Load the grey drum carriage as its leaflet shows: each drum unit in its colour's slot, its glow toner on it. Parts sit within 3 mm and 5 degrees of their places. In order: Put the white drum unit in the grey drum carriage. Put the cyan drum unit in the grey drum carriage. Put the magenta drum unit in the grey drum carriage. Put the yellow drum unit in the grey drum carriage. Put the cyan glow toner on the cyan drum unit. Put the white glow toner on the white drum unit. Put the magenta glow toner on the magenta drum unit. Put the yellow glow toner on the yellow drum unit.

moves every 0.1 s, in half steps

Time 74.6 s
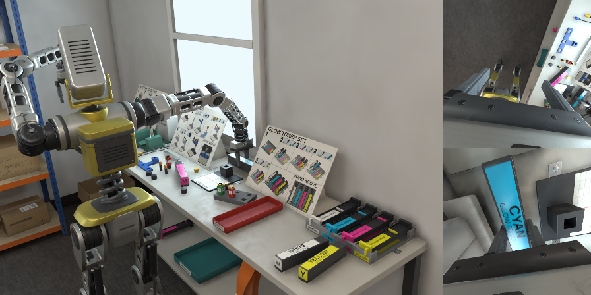C521 R515713746500600500418500442039e486613700 L336611708500600500581500559110e301569646

R495382498
R474378498500504500500e517430439
R447390495501510502500e506428445
R415416491501516502500e496430457
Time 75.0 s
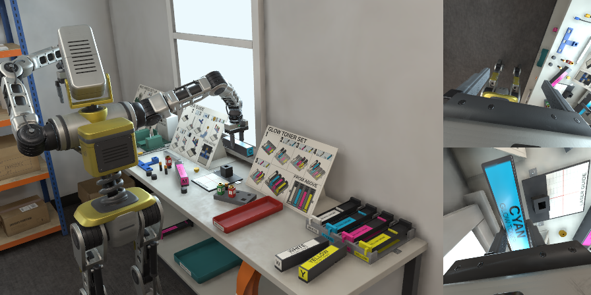C521 R508689745500600501416501446039e489597688 L336611708500600500581500559110e301569646

R392438488500520500500e488436470
R380452488500520500500
R379456487499522503500
R377456485499522503500
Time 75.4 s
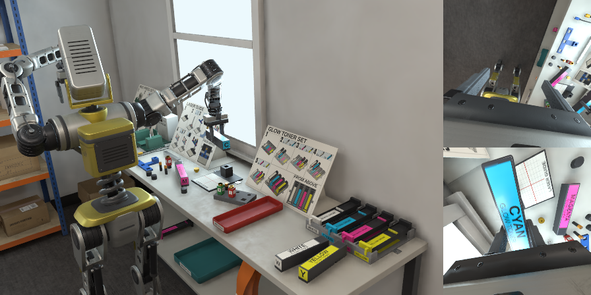C521 R483679743501600500408501460039e486584683 L336611708500600500581500559110e302569646

R378456485499522503500
R379456487499522503500
R379456487499522503500e481472506
R377456487501522502500e481478513
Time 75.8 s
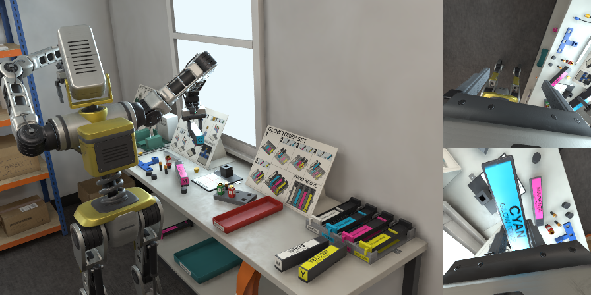C521 R457669740501600500403501475039e481576683 L336611708500600500581500559110e302569646

R377456485501522502500
R377456485499522503500
R379456487499522503500
R377456487499522503500
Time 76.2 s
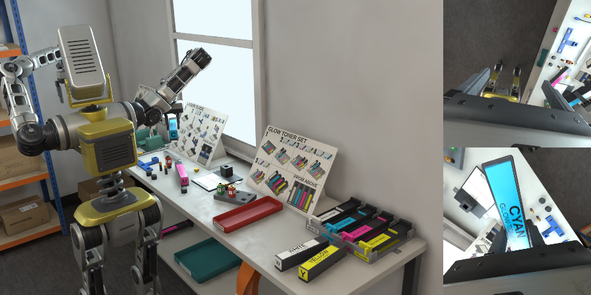C521 R432660737501600501400501491039e475572689 L336611708500600500581500559110e301569646

R377456485499524503500
R377456485499524503500
R379456487499522503500e438480549
R388458488499520503500e445490549
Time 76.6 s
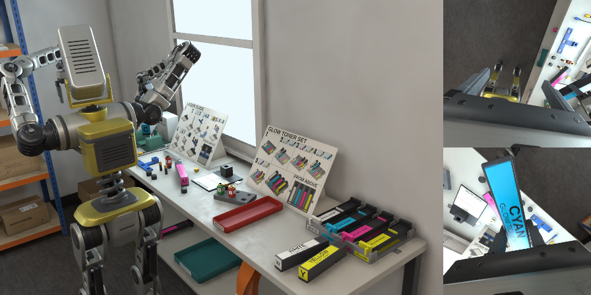C521 R406651734501600501400501507039e464567699 L336611708500600500581500559110e301569646

R401462489499518503500e449496543
R423472492499514503500e460498533
R447480495499510503500e474504524
R472488499e490504514
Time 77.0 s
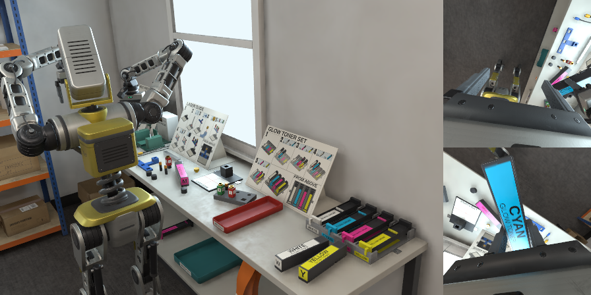C521 R392645733501600500401501516039e455566706 L336611708500600500581500559110e301569646

hold
R498498501
hold
B499500500
B493500500
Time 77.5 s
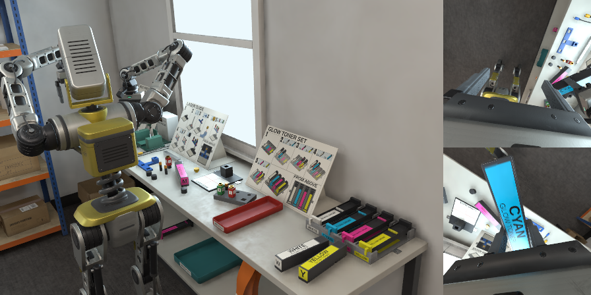C521 R391645733500600500401500516039e454567707 L336611708500600500581500559110e302569646

B483500499
B471500499
B460500499
B451500499
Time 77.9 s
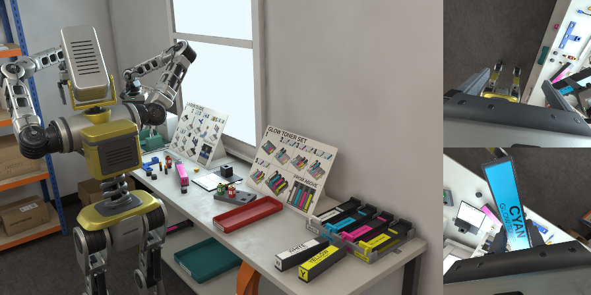C521 R398645724501600500401501516039e461567698 L343611700500600500581500558110e308569637

B443500498
B438500498
B434500498
B433500498
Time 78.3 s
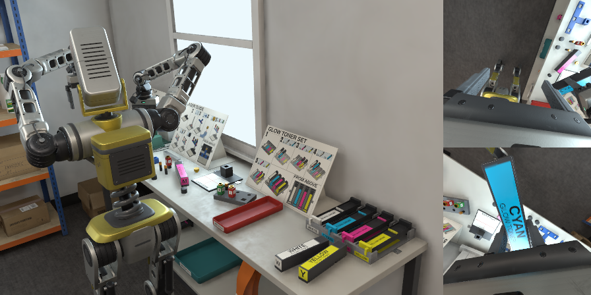C521 R414645703500600500401500517039e477567676 L358611678500600500581500558110e323569617

B435500497
B439501498
B444501498
B452500498
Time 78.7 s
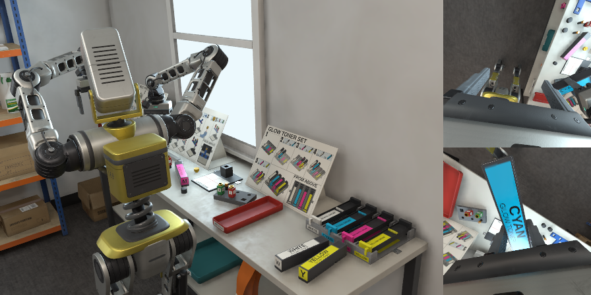C521 R430645681500600500402500517039e492567654 L374611657500600500582500557110e339569595

B462500499
B472500499
B484500499
B495500498
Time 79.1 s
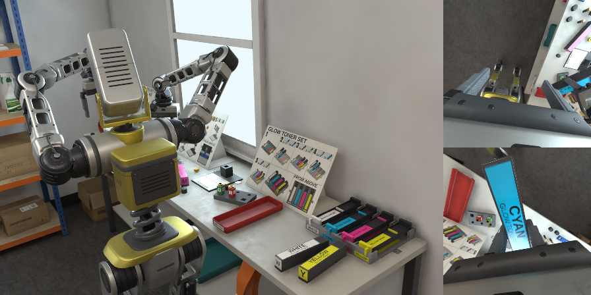C521 R438645670500600500402500518039e500567643 L382611646500600500582500557110e346569585

B500500492
B501500481
B500500469
R503498497 B500500458
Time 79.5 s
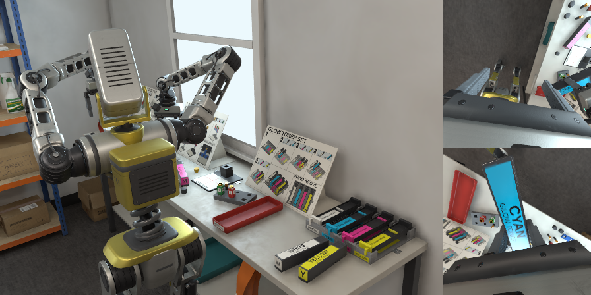C521 R442645670501600500402501521039e504567640 L385611648500600500584500554110e348569589

R502498499 L503500501 B499500448
R502498499 L503500501 B499500440
B499500433
B500500427
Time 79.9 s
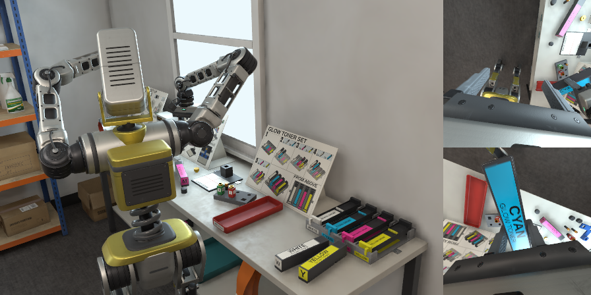C521 R463645665500600500408500539039e518567625 L403611655500600500593500537110e355569603

B500500423
B500500421
R502498499 B500500420
B500500421
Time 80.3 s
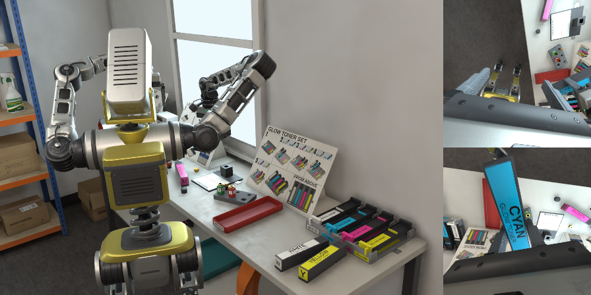C521 R484645656500600500418500557039e531567602 L424611658500600500598500518110e367569619

B500500425
L500500500 B500500430
R498498501 B500500436
B500500444
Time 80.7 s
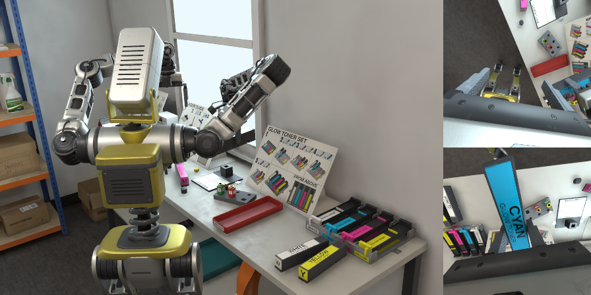C521 R507645639500600500434500575039e538567579 L448611656500600500600500493110e382569630

B500500453
R498498501 L498500501 B500500463
B500500474
B500500485
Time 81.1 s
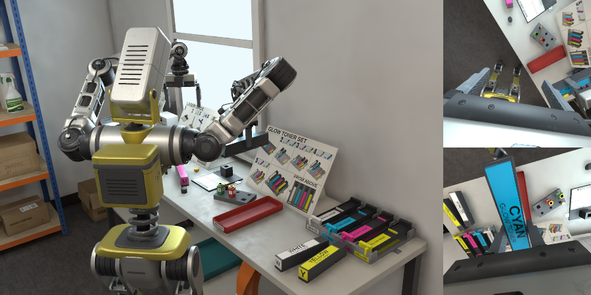C521 R515645630500600500443500582039e540567566 L459611653500600500598500483110e391569635

R497498503 L496500501
hold
R498498501
hold
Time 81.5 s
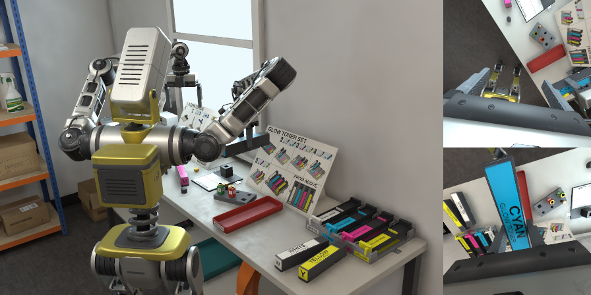C521 R516645629500600500444500583039e540567566 L460611653500600500598500481110e391569635

hold
hold
hold
R525510493
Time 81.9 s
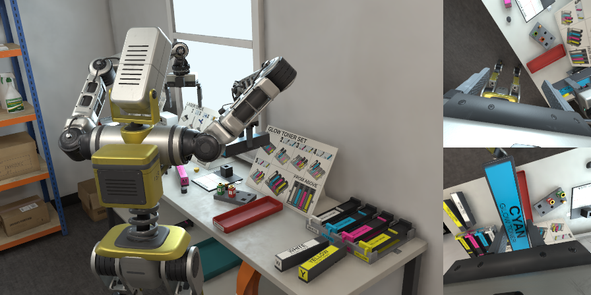C521 R516645629500600500444500583039e540567566 L460611653500600500598500481110e391569635

R552524486
R583538478
R601546474
R610550471
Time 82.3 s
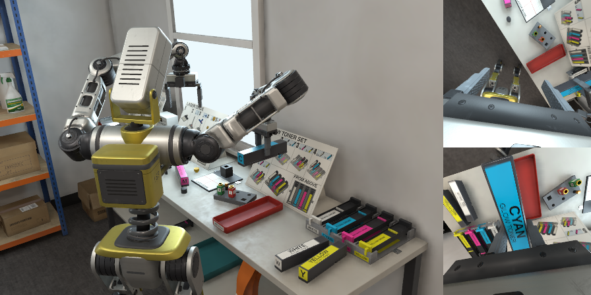C521 R535654624500600500444500583039e547575558 L460611653500600500598500481110e391569635

R612552470
R614552469499498498500
R615552471
R615550471
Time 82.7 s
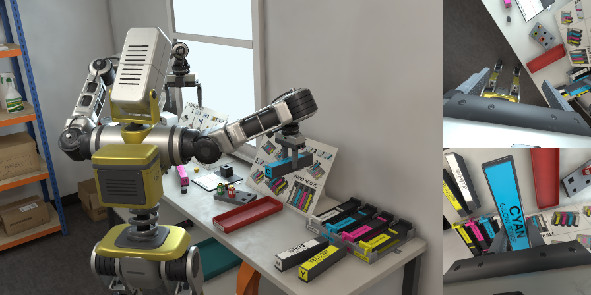C521 R559666618499600500443500582039e553586550 L460611653500600500598500481110e391569635

R614550469
R616550469
R617550471
R617550471
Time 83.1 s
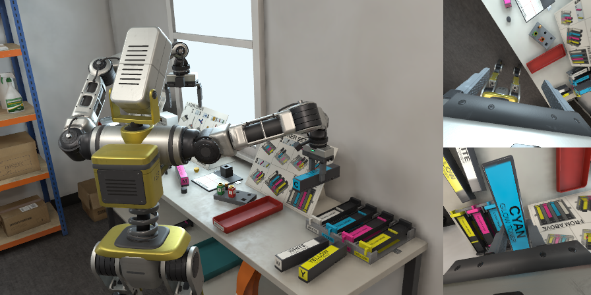C521 R583677611499600500443500582039e556596549 L460611653500600500598500481110e391569635

R611548472501498497500
R590540478
R569530485
R561524486e505622496 Le500500500
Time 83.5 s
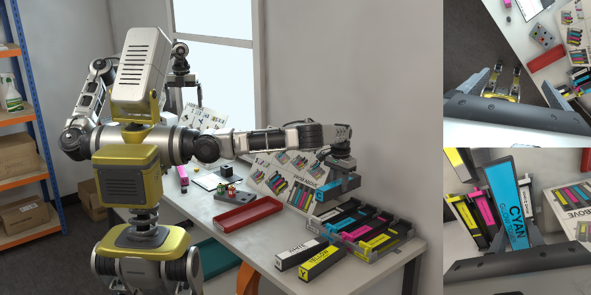C521 R600685607500600500442500582039e559611550 L460611653500600500598500481110e391569635

R557528482e495640504
R553550482499502503500
R547566488497500503500
R528564497495500504500
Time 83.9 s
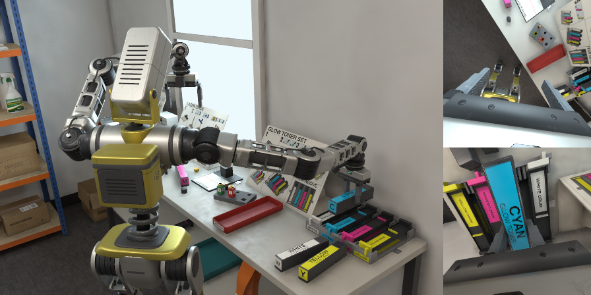C521 R611697603497600499442499582039e558635556 L460611653500600500598500481110e391569635

R512550498
R504526499498500501500
hold
hold
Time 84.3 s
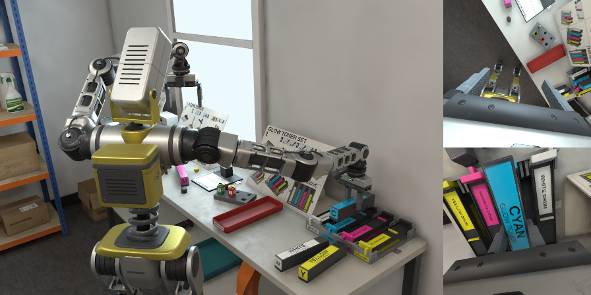C521 R611702603496600497442500582039e556639561 L460611653500600500598500481110e391569635

hold
hold
hold
R502496499
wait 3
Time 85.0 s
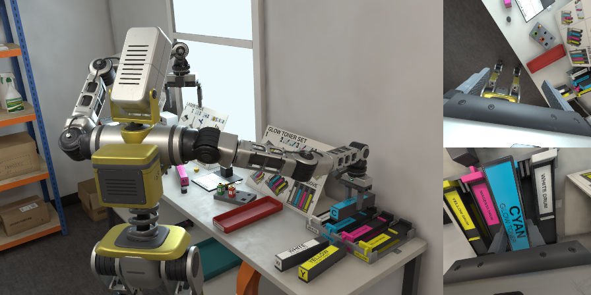C521 R612702603496600497443500582039e556639561 L460611653500600500598500481110e391569635

R497506503
R495514504
R497518503
R500516500
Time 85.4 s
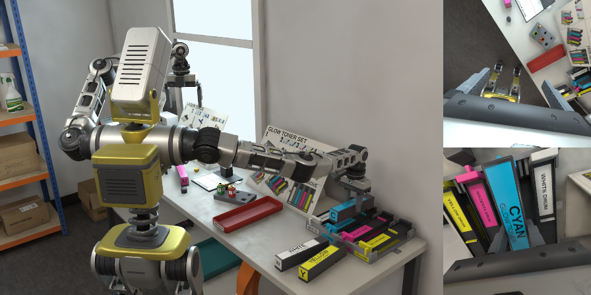C521 R611705604497600497442500582039e556640562 L460611653500600500598500481110e391569635

R503510501
R504506505
R503508503501500497500
R500512500502500495500
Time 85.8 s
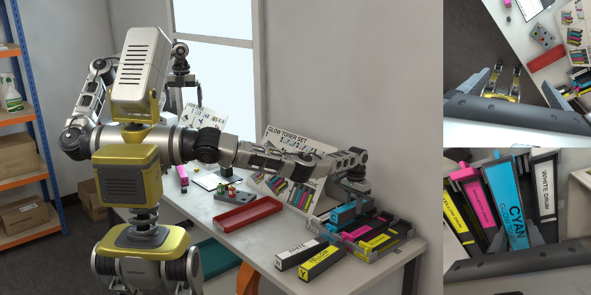C521 R612707605497600498442500582039e555641564 L460611653500600500598500481110e391569635

R499512498502500495500
R497512499503500497500
R497512499503500497500
R499512498
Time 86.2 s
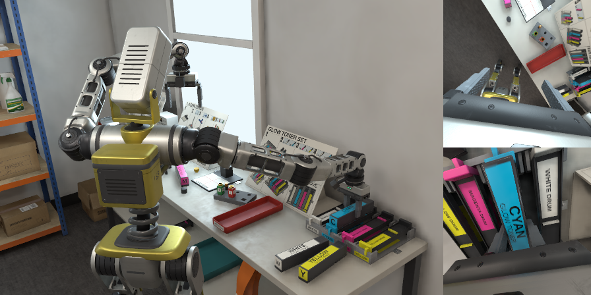C521 R611711604501600500442500582039e555642560 L460611653500600500598500481110e391569635

hold
R500502500
hold
hold
R500502500500500500513
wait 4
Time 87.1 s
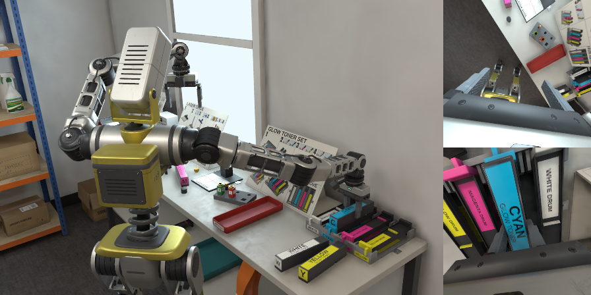C521 R611711604500600500442500582039e555642561 L460611653500600500598500481110e391569635

hold
R500502500
hold
R500484500
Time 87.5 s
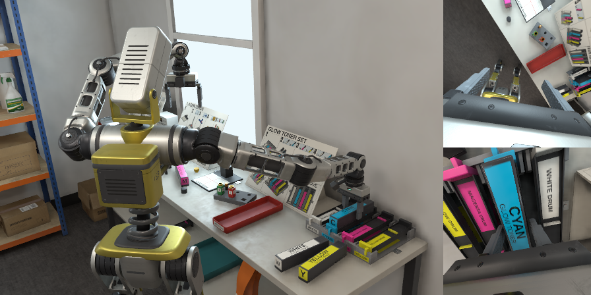C521 R611711604500600500442500582052e555642561 L460611653500600500598500481110e391569635

R500458500
R500424500
R500396500500496500500
R500378500500482500500
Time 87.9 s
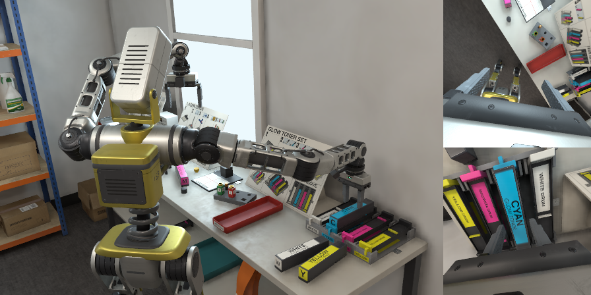C521 R611697604501600500442500581052e557635556 L460611653500600500598500481110e391569635

R498378501501462502500
R492396501501444502500
R484426495500432500500e504454475
R476454491500432500500e500422470
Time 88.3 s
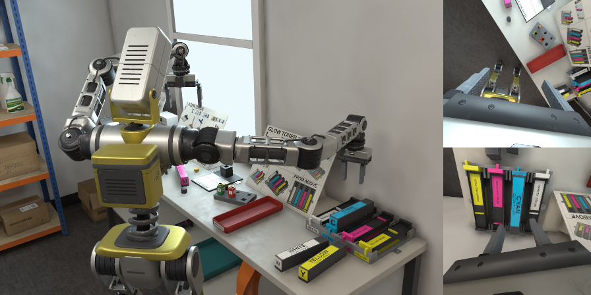C521 R610676604501600500420500560052e559624552 L460611653500600500598500481110e391569635

R468476494498440501500e499390477
R465484497500448500500
R463490491501448502497
R455494486501438502500
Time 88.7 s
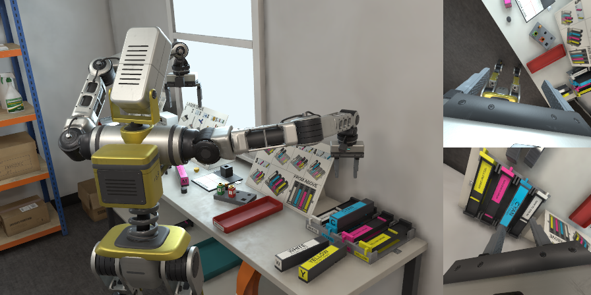C521 R603671602501600500401501514049e558604547 L460611653500600500598500481110e391569635

R446498485501430502500
R442498484501428502500
R440500485500426500500
R440500487500426500500
